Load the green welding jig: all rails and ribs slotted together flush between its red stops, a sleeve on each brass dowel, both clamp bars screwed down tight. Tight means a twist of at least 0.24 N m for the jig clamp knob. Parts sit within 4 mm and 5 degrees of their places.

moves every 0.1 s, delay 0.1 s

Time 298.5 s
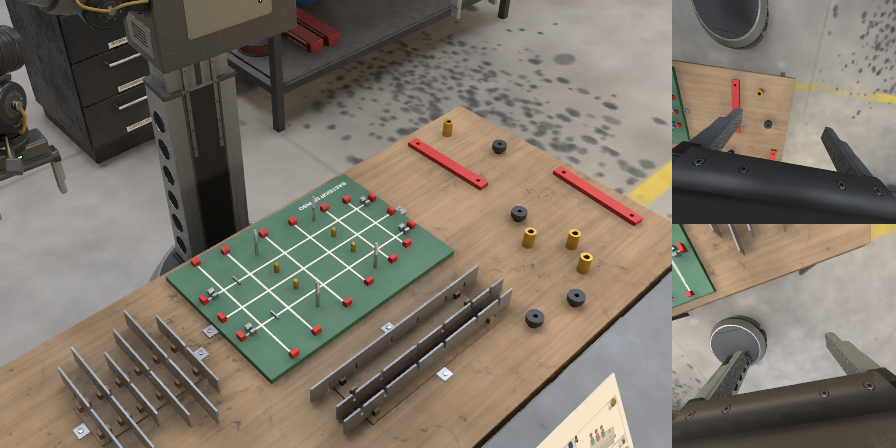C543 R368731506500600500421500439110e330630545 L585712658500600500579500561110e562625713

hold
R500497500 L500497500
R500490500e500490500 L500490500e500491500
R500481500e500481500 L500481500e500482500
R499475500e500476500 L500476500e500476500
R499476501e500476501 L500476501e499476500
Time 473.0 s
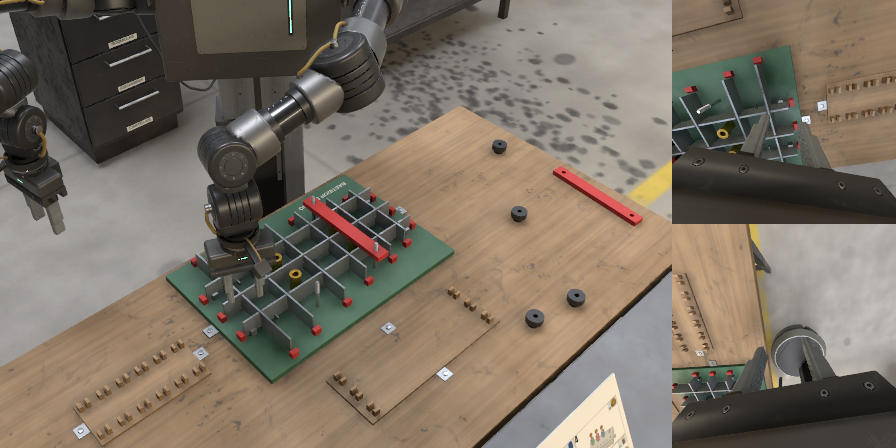C543 R372739500501600500424500566050e323648531 L460755469500600500404500473040e504664503

R503498503 L503498503 B517499479
hold
R503498501 L503498502
hold
hold
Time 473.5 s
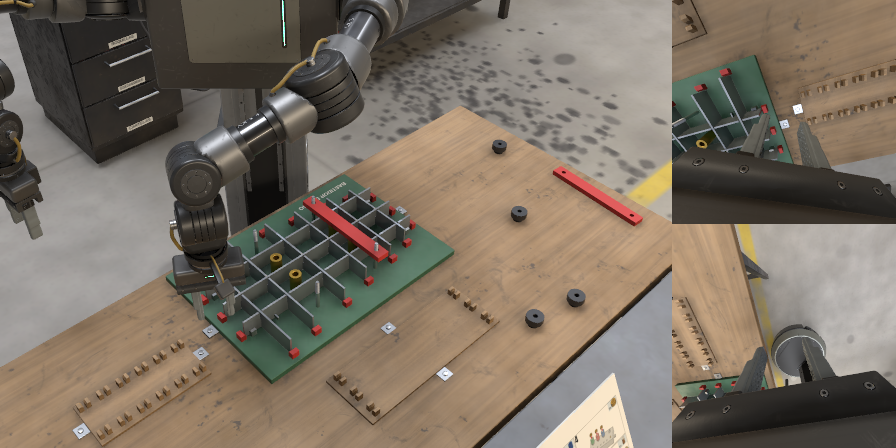C543 R368738499500600500428500569050e321648531 L455755464500600500402500478040e501664497

hold
hold
hold
hold
L512499507500499500506
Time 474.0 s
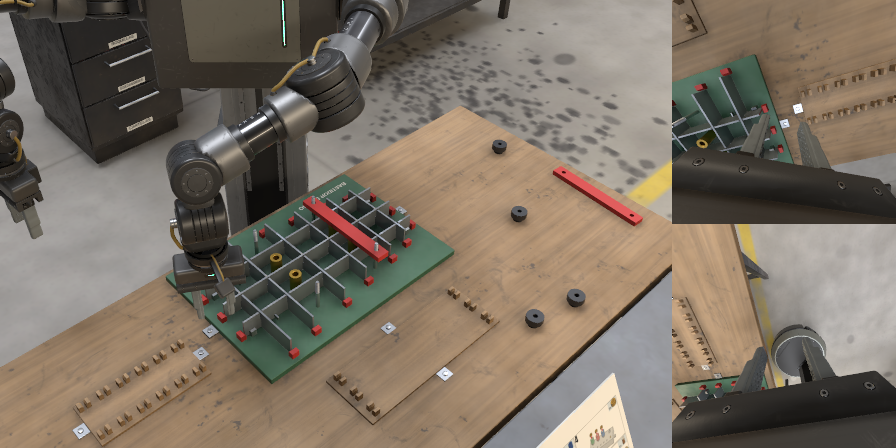C543 R367738498500600500428500569050e321648532 L454755464500600500402500478040e501664497

L525500513
L543500521500497500500
L556501527500496500500e565491493
L565500532500496500500e572486497
L566500534501496500500e571488502
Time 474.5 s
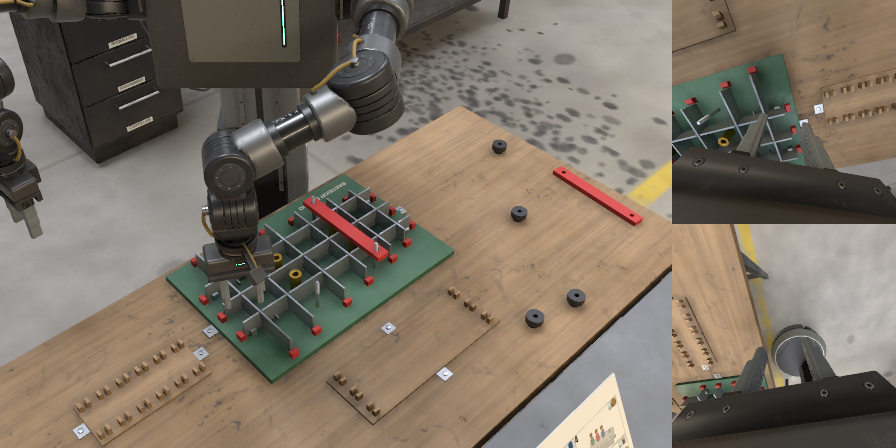C543 R367738499500600500428500569050e321648532 L472755473500600499403500474046e528660493

L564500534501496500500e569494507
L564501534501496500500e567498512
L564501533501496500500e566499517
L566501533501496500500e566498522
L567501534501496500500e564499527
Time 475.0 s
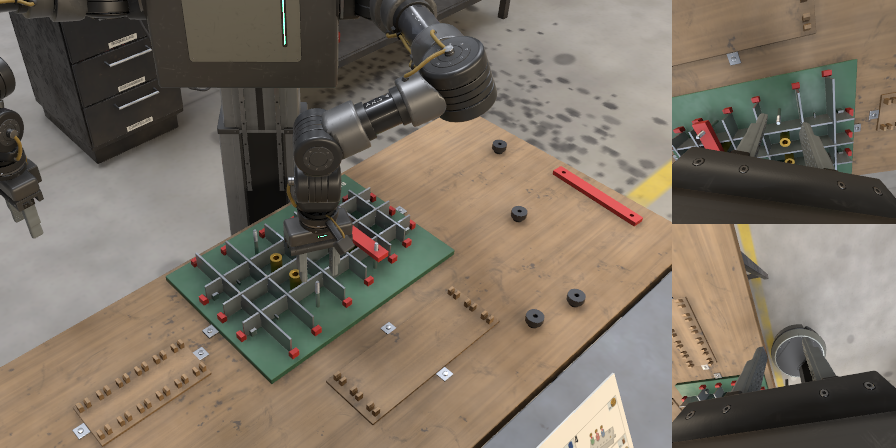C543 R367738499500600500428500569050e321648532 L504755489500600499405499468046e562659500

L565500533501496500500e562500532
L565501533501496499500e561500537
L563501533500496499500e560501543
L564501533500496499500e559501550
L564501533500496500500e558505559
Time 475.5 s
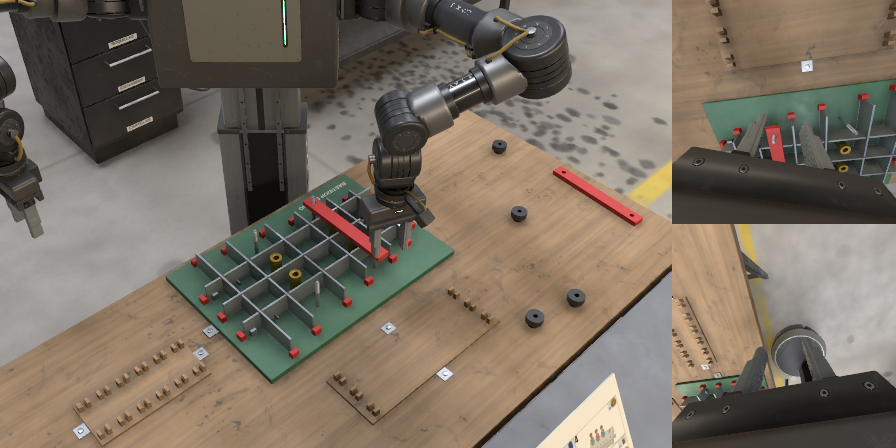C543 R368738499500600500428500569050e321648532 L537755506500600499408500461046e593659520

L565501534501496500500e555509567
L565500534501496500500
L565500533500496500500
L563500532500496499500
L564501533500495499500
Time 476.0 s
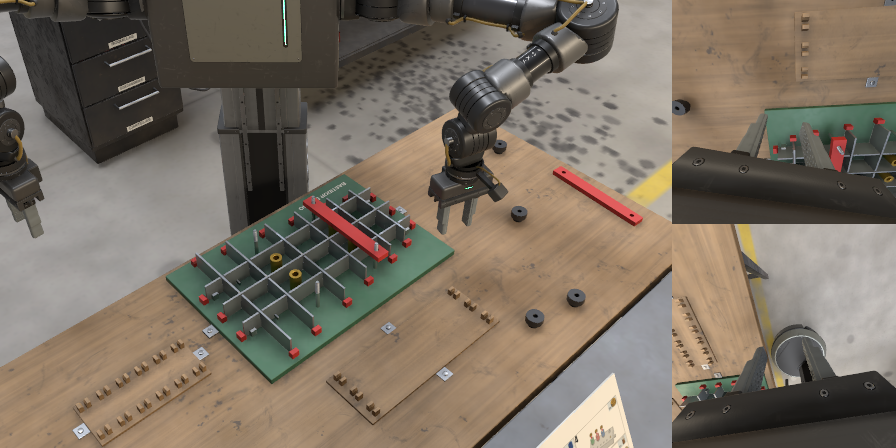C543 R368738499500600500428500569050e321648532 L569756522499600500411499455046e617664558

L565501533500495499500
L564501533500496500500
L563501533500496500500
L564501533501496499500e499504559
Re500498500 L565501532501496499500e496492547
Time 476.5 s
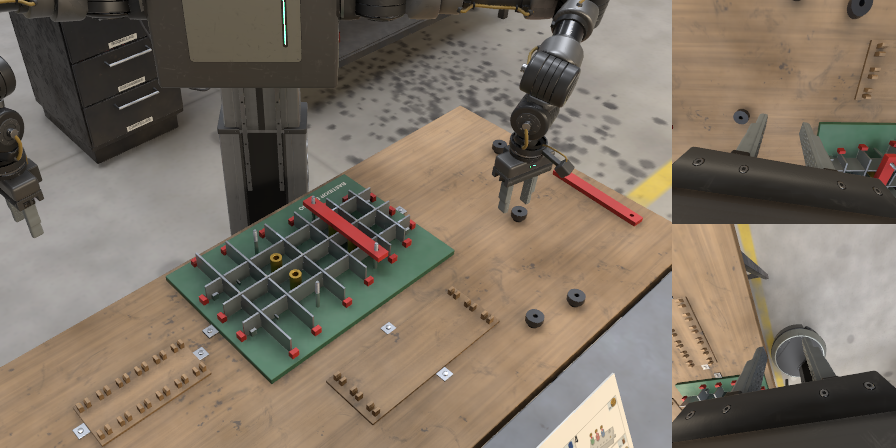C543 R368738499500600500428500569050e321648532 L601756539499600500415499448046e621671596

Re500500500 L565500532500496499500e496481537
L566500533500496499500e495478529
L565499531500496499500e496481519
L565500531500496499500e497491512
L563501530500496499500
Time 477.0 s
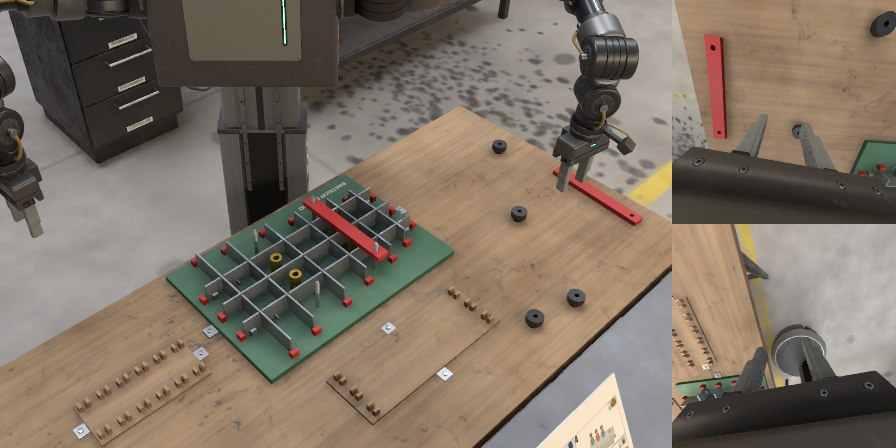C543 R368738499500600500428500569050e321648532 L634756556499600500418499442046e619662609

L559502528500496499500
L550506525500496499500
L539511519
L522513510500499499500
L510513503
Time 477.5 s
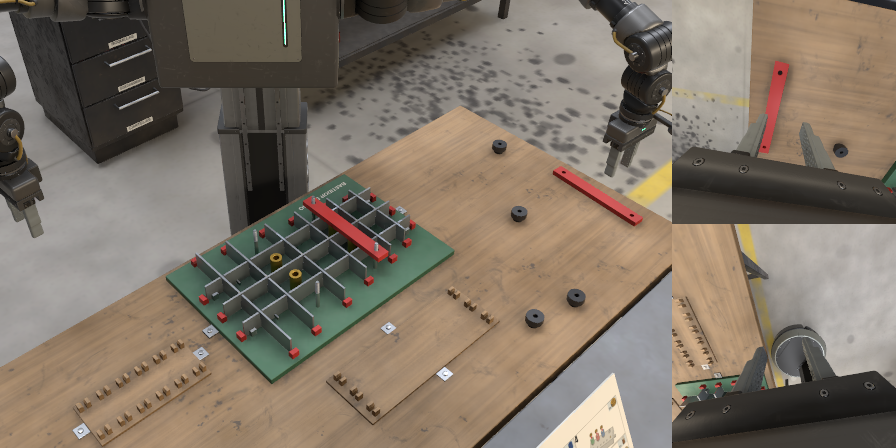C543 R368738499500600500428500569050e321648532 L658759569499600500422499438046e620662606

L502508500
hold
hold
L500500500
hold
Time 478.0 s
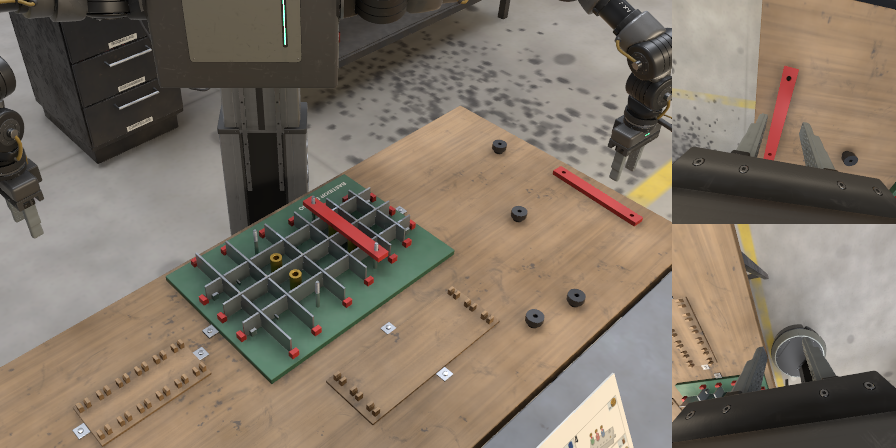C543 R368738499500600500428500569050e321648532 L660762569500600500422500438046e620663606

hold
hold
L496510504
L492521510
L489533516e499508505
L487540519
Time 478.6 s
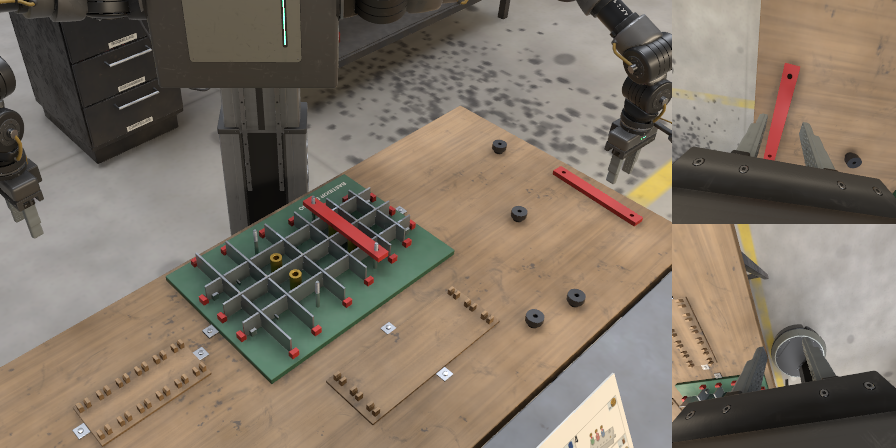C543 R368738499500600500428500569050e321648532 L658768572500600500422500438046e620664606

L488540517499501500500
L491534514
L495524507
L498516503
L500508500
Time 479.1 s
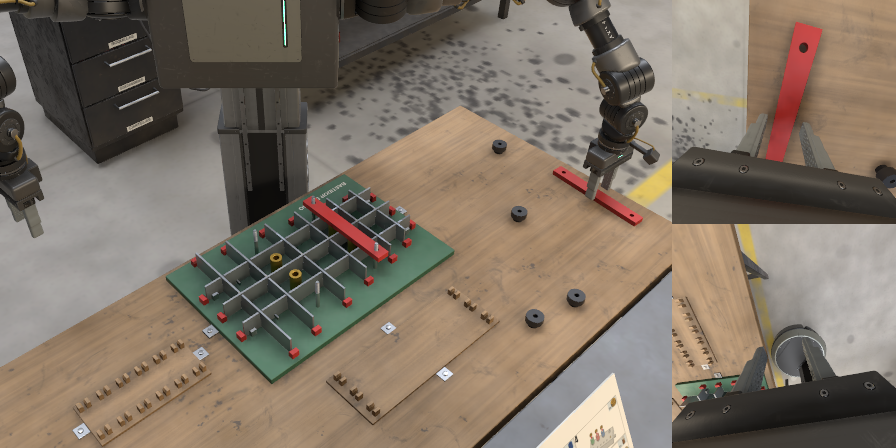C543 R368738499500600500428500569050e321648532 L653784578499600500421499438046e620668604

hold
hold
L500500500500500500460
L499500500500500500460
L499500500500500500460
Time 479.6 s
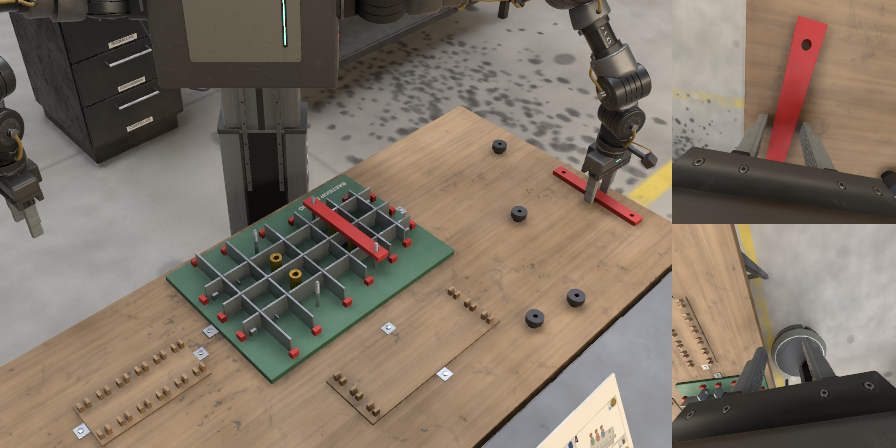C543 R368738499500600500428500569050e321648532 L653786578500600500421500438042e620668603

L500500500500500500460
L500500500500500500472
hold
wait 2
L500487500
L500473500
